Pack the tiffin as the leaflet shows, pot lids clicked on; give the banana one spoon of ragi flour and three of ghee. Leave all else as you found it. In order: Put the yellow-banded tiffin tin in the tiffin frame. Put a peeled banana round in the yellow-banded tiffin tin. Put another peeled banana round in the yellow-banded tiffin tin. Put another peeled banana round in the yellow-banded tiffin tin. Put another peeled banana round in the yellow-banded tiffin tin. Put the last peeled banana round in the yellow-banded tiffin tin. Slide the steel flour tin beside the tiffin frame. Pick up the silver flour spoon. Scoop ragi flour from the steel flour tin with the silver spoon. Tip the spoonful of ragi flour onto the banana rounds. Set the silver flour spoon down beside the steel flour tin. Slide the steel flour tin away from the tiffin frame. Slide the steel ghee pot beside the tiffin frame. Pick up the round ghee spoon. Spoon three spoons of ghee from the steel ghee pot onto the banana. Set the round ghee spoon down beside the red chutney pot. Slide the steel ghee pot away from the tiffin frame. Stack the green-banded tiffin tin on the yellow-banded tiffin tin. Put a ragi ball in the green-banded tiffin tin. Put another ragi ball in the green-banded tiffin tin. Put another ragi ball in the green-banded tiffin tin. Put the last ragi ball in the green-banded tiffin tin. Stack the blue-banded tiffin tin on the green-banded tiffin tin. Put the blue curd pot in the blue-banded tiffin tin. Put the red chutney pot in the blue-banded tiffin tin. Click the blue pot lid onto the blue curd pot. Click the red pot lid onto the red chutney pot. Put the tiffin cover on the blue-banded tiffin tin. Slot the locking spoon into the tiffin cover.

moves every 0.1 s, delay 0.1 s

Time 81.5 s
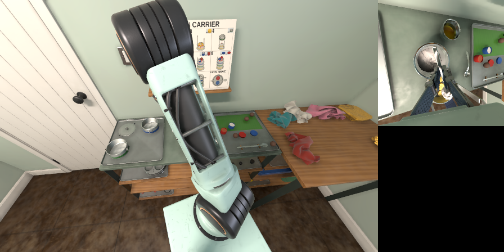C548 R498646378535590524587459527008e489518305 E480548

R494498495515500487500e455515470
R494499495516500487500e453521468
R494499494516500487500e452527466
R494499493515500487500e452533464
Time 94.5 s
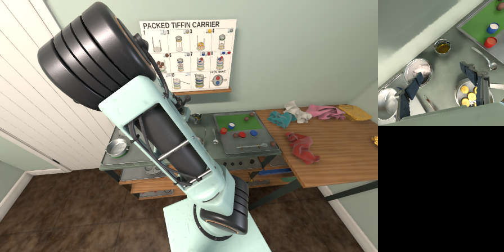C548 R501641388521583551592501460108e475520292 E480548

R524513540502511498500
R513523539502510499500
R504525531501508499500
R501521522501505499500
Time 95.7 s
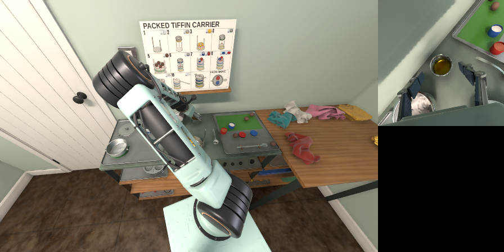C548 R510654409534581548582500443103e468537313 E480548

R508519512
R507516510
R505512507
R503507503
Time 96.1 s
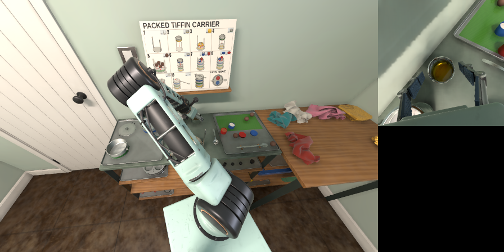C548 R514661414534581548582500443103e469543320 E480548

R501502501
hold
R500500500500500501466
hold
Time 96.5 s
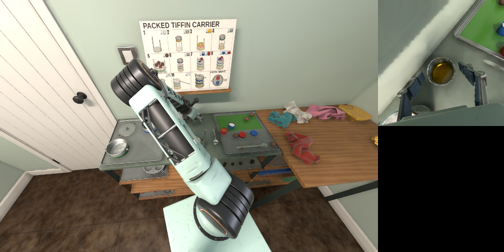C548 R514662414534581548582500443103e469544322 E480548

R500500500500500500500
hold
hold
R500500500
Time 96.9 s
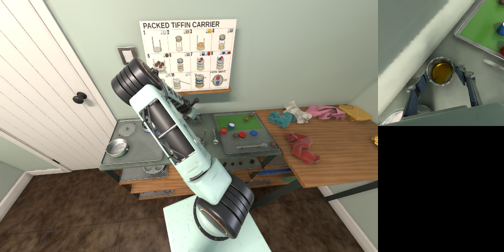C548 R514662414533581548582500443075e470544322 E480548

hold
hold
R500499499500500500490
R501495494500502500500
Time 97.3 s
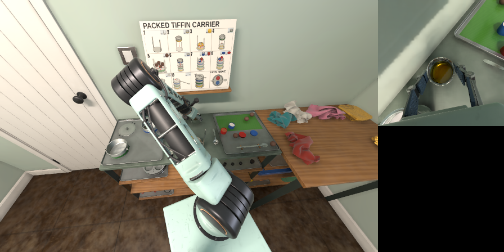C548 R514662414533581548582500443075e470544322 E480548

R502492487500504500500
R503494478500506500500
R503497473500509500500
R503499470500510499500
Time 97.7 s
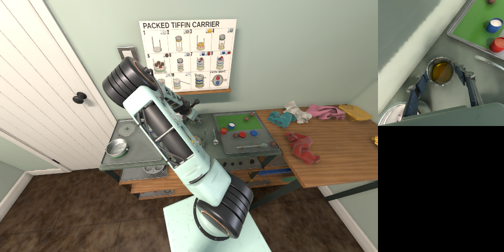C548 R515660407536581546578500437075e468542318 E480548

R503499469500510499500
R504500469500510499500
R504500470500510500500
R504500471500509500500
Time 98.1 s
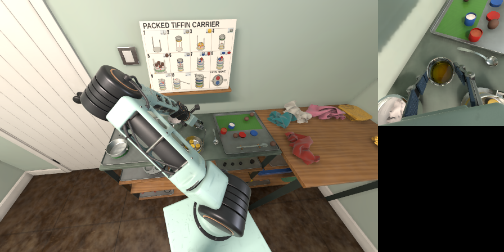C548 R517660394543581540568500426075e460543309 E480548

R503501472499509500500
R502505478499507499500
R502508487500504499500
R501505494500502500500
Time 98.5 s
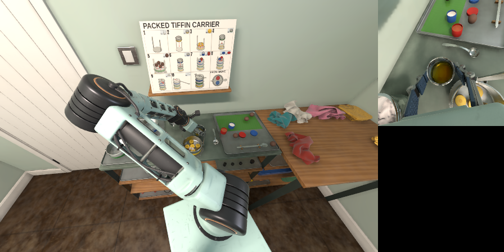C548 R518661383548581535559500419075e455544303 E480548

R500502498
R500500500
hold
R500500500500500500519
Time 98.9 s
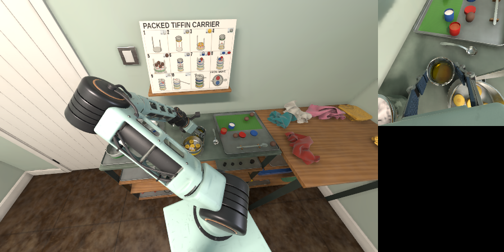C548 R518662382548581534558500418075e455545303 E480548

hold
hold
hold
hold
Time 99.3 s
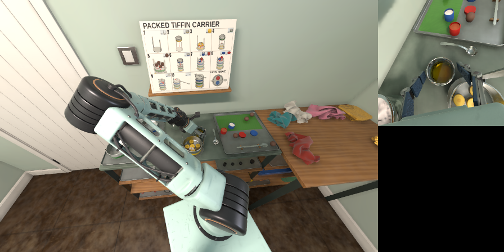C548 R518662382548581534558500418094e455545303 E480548

hold
R499499500
R495491496
R491480493500500500497
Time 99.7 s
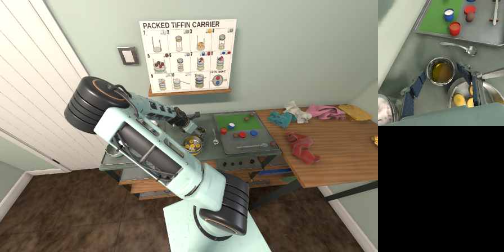C548 R517662382548581534558500418094e455545302 E480548

R494468494499498500500
R501463499497495501489
R511474503494491503500
R518491505492487505489
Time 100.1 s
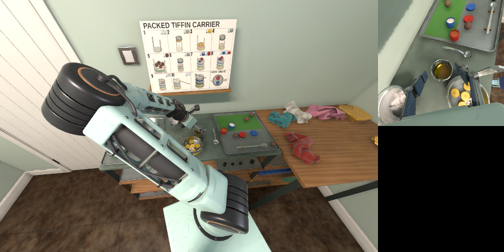C548 R516648381544583534562499422083e458536295 E480548

R520501507491485506500
R520504507490485505488
R520505506490485505500
R520505506491485506488
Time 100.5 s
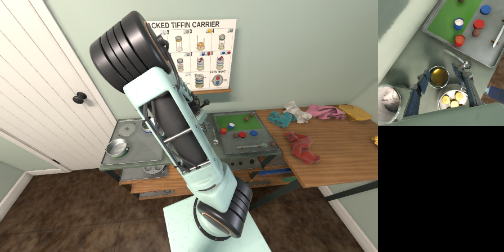C548 R525649383531590530578494438065e480522305 E480548

R521504506491485507500
R520504506491484506489
R520504506491484506500
R520505505491485506490
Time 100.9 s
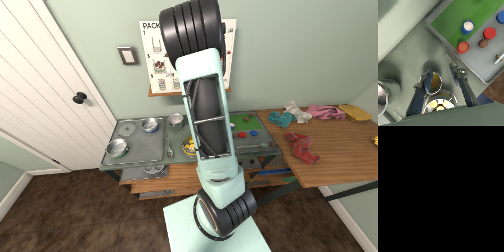C548 R534651386515597521592494462048e508518316 E480548

R520505505491485506500
R519507505490485506492
R516512504490485505500
R513517503491485504500
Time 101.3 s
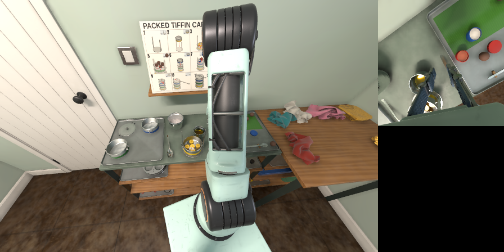C548 R541654388504599511598498482034e519520322 E480548

R508520502492488503500
R504519500494491501500
R500512500497495500500
hold
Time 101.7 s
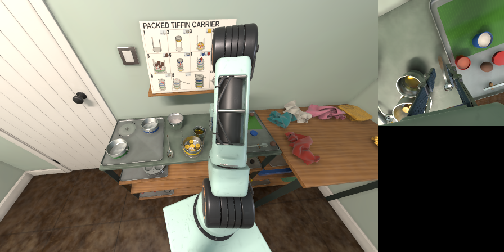C548 R544662388500600500600500499034e526528331 E480548

R501500500
hold
hold
hold
R501506500500500500493
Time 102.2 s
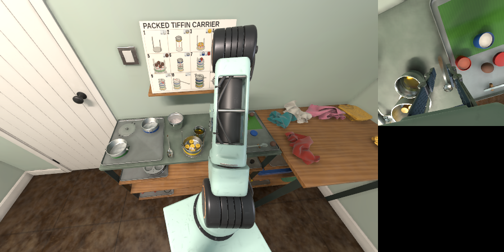C548 R544662388500600500600500499034e526528332 E480548

R502511500500499500489
R502514500
R501513499
R500512500
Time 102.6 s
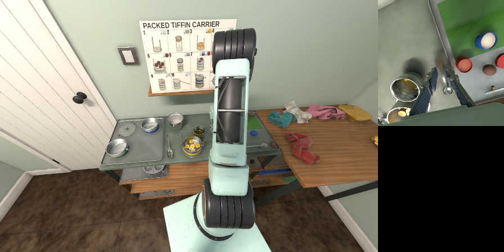C548 R545666388500600500600500500023e527530334 E480548

R500510500
hold
R500502500500500500497
R500502500500500500490
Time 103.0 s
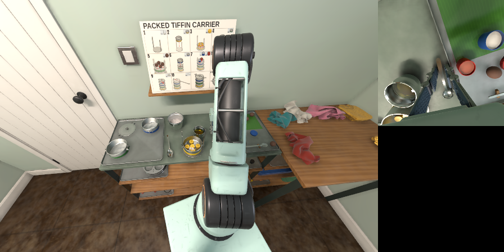C548 R545669388500600500600500500023e527532336 E480548

R500502500500500500490
R499501500500500500483
hold
hold
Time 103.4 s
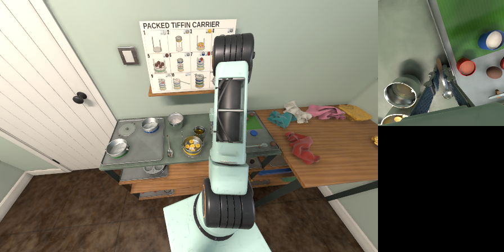C548 R545670388500600500600500500011e527532336 E480548

R500501500
hold
hold
R500494500
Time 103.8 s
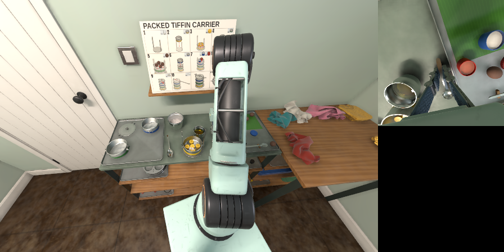C548 R545670388500600500600500500010e527532336 E480548

R499482500500499500500
R495473500500495500500
R489472498500488500500
R484478498501483500500
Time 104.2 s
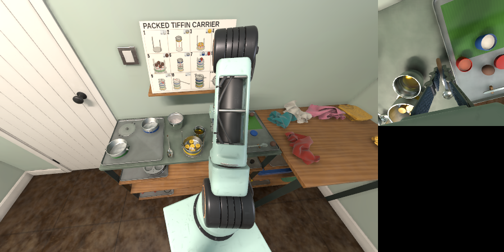C548 R543662388500600501600500506010e527529332 E480548

R483485498501481500500
R482490498500481501500
R482492498500481501500
R482494498501481501500
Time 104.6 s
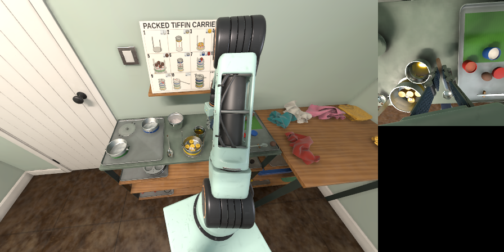C548 R536655387499600501594500533010e525523326 E480548

R481495498501481501500
R481496499501481501500
R481496499500481501500
R481497498500481501500
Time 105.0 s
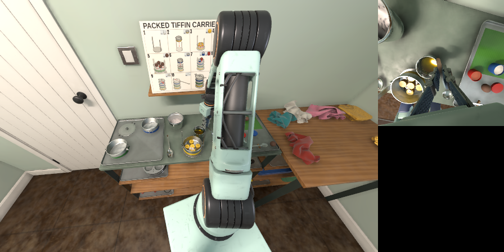C548 R528653387498600503581500559010e525521324 E480548

R480498498501481501500
R480498498501481501500
R480498498501481501500
R481499498500481502500
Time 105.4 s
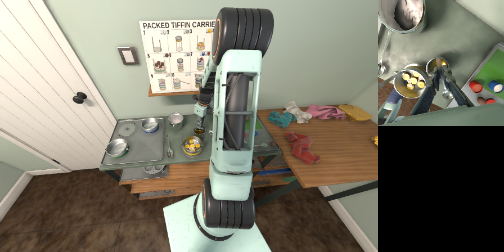C548 R519652386496600503560500580010e525520322 E480548

R480499498500480502500
R480500498501481501500
R480500498501481501500
R481500498501481501500
